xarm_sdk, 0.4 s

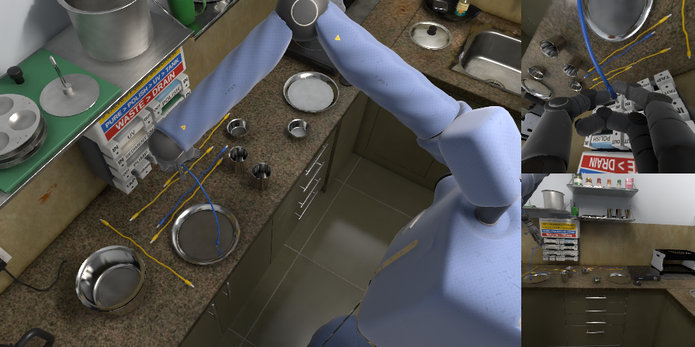R 848 15 347, 26 -35 -90, 66 74 -10, 0, tips 0 -7 166, 15 15 176, -15 -25 119. Base. Camera 200 567 1502, 30 -47 -83, -84 -54 0
arm.set_servo_cartesian([848.0, 14.9, 346.9, -173.4, 25.1, 141.1])
arm.set_gripper_position(0)
arm.move_thumb(0.0, -6.9, 166.5)
arm.move_index(15.2, 15.1, 176.1)
arm.move_middle(-15.2, -25.1, 118.7)
base.move(0.0, 0.0, 0.0)

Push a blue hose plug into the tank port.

arm.set_servo_cartesian([893.6, -17.6, 275.5, -173.5, 25.0, 146.3])
arm.move_thumb(0.0, 10.4, 154.2)
arm.move_index(15.2, -10.2, 164.7)
arm.move_middle(-15.2, -25.0, 118.7)
base.move(-0.2, 0.2, 0.0)
